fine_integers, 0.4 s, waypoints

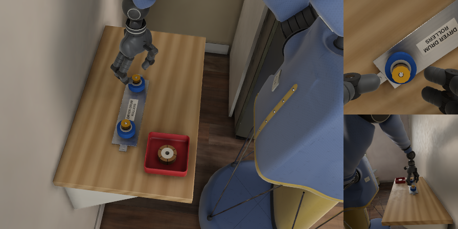R 606 -66 89, 2 1 -100, 62 78 2, 57, tips 0 -39 165, 15 40 169, -15 40 169. Base. Camera 436 722 968, 3 -59 -81, -99 -13 6
60609,-6600,8931,10331,29534,236,5657,0,-3874,16504,1517,4029,16916,-1517,4038,16920,0,0,0

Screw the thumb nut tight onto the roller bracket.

60336,-6801,14364,8005,27983,2212,8865,0,-5544,17643,1517,5517,17764,-1517,5526,17768,5,-1,0
